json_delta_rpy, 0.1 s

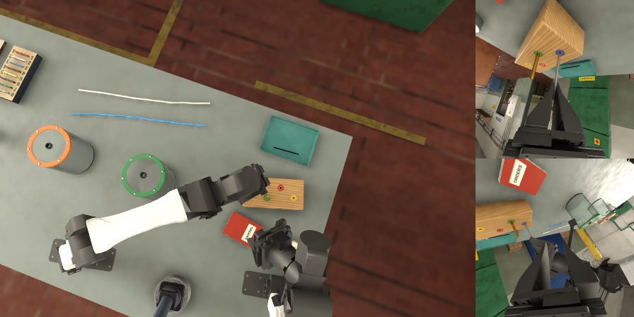R 201 -205 215, 46 61 -65, -53 78 35, 29. L 341 -184 132, 37 -58 -72, 82 57 -3, 5. Camera 245 -153 997, 19 3 -98, 16 -99 0

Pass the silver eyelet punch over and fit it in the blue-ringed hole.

{"right": {"grip": 0.38}, "left": {"position": {"x": 2.5, "y": 0.1, "z": -0.2}, "rotation": {"roll": -0.1, "pitch": 1.7, "yaw": 0.0}, "grip": 0.00}}
